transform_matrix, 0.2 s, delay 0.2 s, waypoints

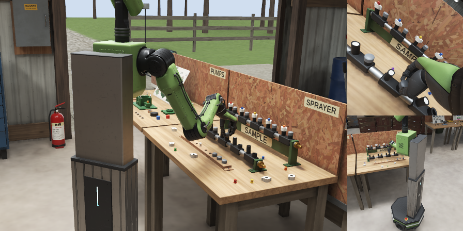R 533 -343 93, 1 0 -100, 80 -60 1, 17, tips 15 30 124, 24 62 125, 7 63 125, -10 44 56. Base. Camera -1433 -888 743, 88 39 -27, 40 -91 2
matrix: 0.598 0.801 0.012 0.533 0.801 -0.598 -0.002 -0.343 0.005 0.011 -1.000 0.093; gripper: 0.017; thumb: 0.015 0.030 0.124; index: 0.024 0.062 0.125; middle: 0.007 0.063 0.125; ring: -0.010 0.044 0.056
base: 0.000 0.000 0.000

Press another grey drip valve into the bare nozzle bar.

matrix: 0.597 0.802 0.003 0.529 0.802 -0.597 0.001 -0.345 0.002 0.002 -1.000 0.075; gripper: 0.002; thumb: 0.017 0.058 0.113; index: 0.022 0.049 0.121; middle: 0.005 0.049 0.120
